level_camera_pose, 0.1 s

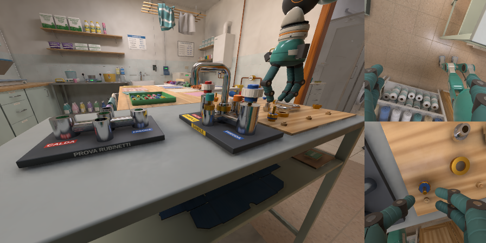R 291 63 392, 3 100 1, 98 -3 17, 31, tips 0 -25 146, 12 23 147, -12 24 146. L -421 -108 -172, 0 100 0, 79 0 62, 126, tips 0 75 145, 12 -74 147, -12 -74 147. Base. Head -38 20. Camera 1009, 0 34 94, 100 0 0
R573516348503600501598497517031t500500500i500500500m500500500 L395473207500600500579500562126t500500500i500500500m500500500 B500500500 E500500

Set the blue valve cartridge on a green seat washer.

R573516348503600502598497519032t500499500i500501500 E501500
